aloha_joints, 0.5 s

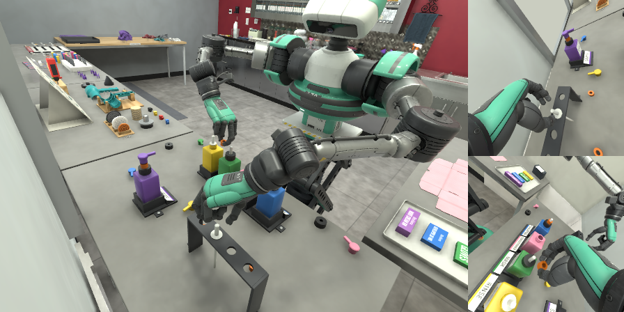R joints 102 52 -99 104 119 -58 -47, 453 -94 203, 0 0 -100, 1 100 0, 13, tips 15 30 124, 24 58 126, 6 58 125, -10 42 56, -22 42 51. L joints 88 32 -79 58 102 -56 -33, 671 140 193, 4 -6 -100, -62 78 -8, 31, tips 15 -24 125, 24 -70 125, 6 -70 125, -10 -40 66, -22 -39 59. Torso joints 270. Base. Camera 901 392 561, -61 -59 -53, -73 68 8
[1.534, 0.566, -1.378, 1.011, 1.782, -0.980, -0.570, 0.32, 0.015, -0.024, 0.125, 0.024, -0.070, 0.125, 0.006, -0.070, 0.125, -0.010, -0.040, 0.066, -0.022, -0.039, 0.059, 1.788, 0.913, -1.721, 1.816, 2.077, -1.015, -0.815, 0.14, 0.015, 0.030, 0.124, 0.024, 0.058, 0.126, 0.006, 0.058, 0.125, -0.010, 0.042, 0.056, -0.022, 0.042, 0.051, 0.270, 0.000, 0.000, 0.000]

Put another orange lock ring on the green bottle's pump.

[1.529, 0.558, -1.376, 0.995, 1.777, -0.968, -0.575, 0.32, 0.015, -0.024, 0.125, 0.024, -0.069, 0.126, 0.007, -0.070, 0.125, -0.010, -0.040, 0.066, -0.021, -0.039, 0.059, 1.796, 0.931, -1.717, 1.902, 2.050, -0.995, -0.739, 0.00, 0.015, 0.038, 0.122, 0.023, 0.054, 0.125, 0.006, 0.053, 0.123, -0.010, 0.042, 0.056, -0.022, 0.042, 0.051, 0.271, 0.000, 0.000, 0.000]
